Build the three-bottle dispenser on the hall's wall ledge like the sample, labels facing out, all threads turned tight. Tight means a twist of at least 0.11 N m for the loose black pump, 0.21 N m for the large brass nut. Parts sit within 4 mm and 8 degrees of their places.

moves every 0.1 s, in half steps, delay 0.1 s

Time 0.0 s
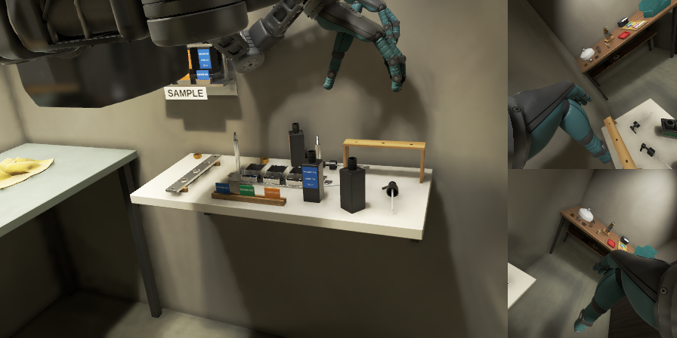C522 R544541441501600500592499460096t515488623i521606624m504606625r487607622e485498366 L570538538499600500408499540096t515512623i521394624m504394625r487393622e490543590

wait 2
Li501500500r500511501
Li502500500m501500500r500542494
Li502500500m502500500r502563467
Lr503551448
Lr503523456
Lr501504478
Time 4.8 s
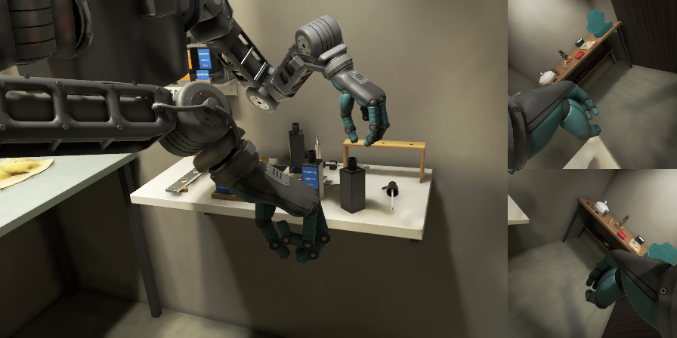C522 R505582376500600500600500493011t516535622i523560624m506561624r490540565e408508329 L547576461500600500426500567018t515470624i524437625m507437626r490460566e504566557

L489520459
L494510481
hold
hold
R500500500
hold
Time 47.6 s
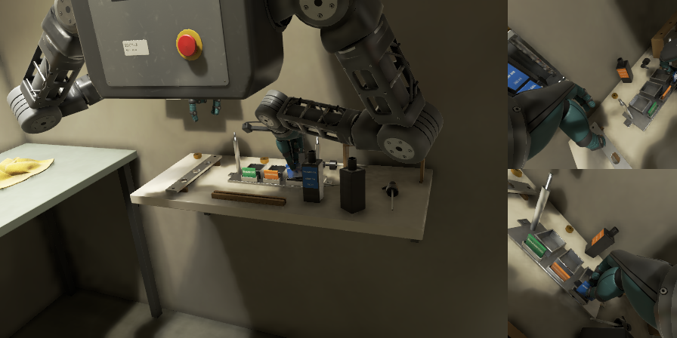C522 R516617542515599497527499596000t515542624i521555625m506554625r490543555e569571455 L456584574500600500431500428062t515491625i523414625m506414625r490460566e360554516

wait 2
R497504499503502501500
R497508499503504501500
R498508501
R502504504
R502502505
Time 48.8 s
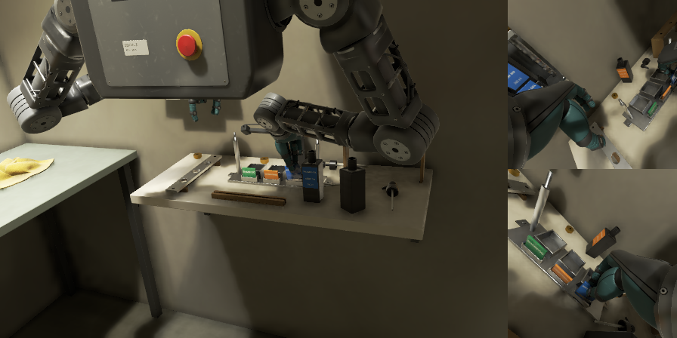C522 R516619543514599498529498596000t514542624i521555625m506554625r490543555e568571455 L456584574500600500431500428062t515491625i523414625m506414625r490460566e360554516

R504508498504500509500
R507508495505500515500
R509508496505500517500
R509508496505500515500
R507510497501500513500
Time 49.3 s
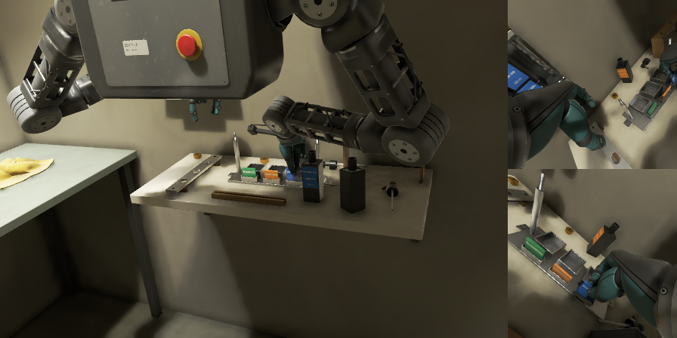C522 R517621542503600501529498596000t514542624i521555626m506554625r490543555e571571451 L456584574500600500431500428062t515491625i523414625m506414625r490460566e360554516

R504510500500500509500
R503510501
R500508500498498501500
R500506500
hold
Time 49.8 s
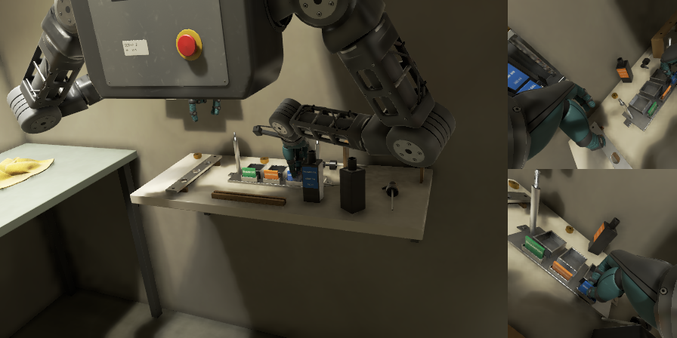C522 R517623542498600501529500596000t514542624i521555626m506554625r490543555e572570448 L456584574500600500431500428062t515491625i523414625m506414625r490460566e360554516

hold
R500502500500500500500t498524489i500485494m499489494
Rt499508497i500495498m500496498
Rt500499500i499501500m500501500
Rt499497500i499503500m500503500
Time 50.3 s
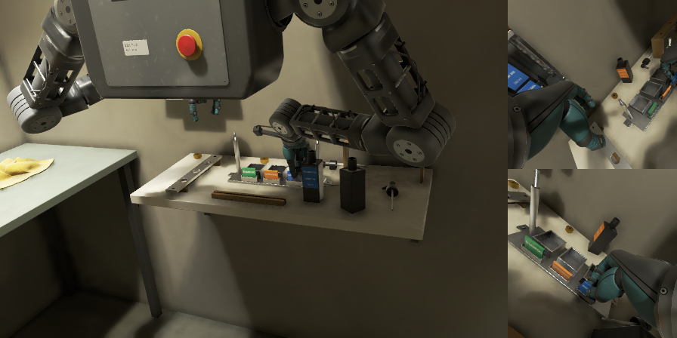C522 R517623542498600501529500596000t515541624i523555626m506554625r490543555e572570448 L456584574500600500431500428062t515491625i523414625m506414625r490460566e360554516

R500502500t499496500i499505500m500505500
Rt500491499i500508499m500509500r500498505
Rt501493500i501505500m500506501r500498507
Ri502503500m500505501r500498508
Rt501499500i503502501m500505502r500499506
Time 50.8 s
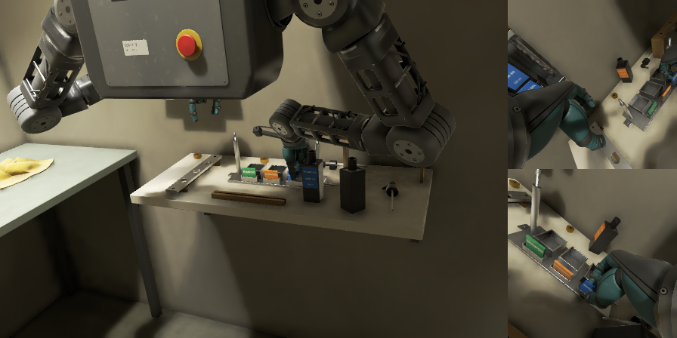C522 R517623542498600501529500596013t515532624i521561625m506559624r490541561e572570448 L456584573500600500431500428062t515491625i523414625m506414625r490460566e360554516

Ri503502501
Rm500506502r500500502
hold
Rm501507503
R502498504m501507503
R500484504m501508503e506494508
R494468507500502500500t500499501i500504501m501510503
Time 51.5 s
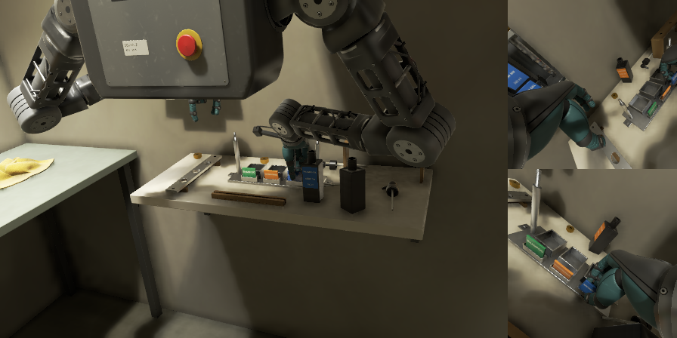C522 R517623541498600500529500596015t515532624i525562626m506561625r490540566e572570448 L456584573500600500431500428062t515491625i523414625m506414625r490460566e360554516

R472458517499506498500i499501500m500504501
R447460523499512498500t500499500m499497499
R434466529499514498500
R439472529499514498500m500496499
R457492521499510498500m500498499
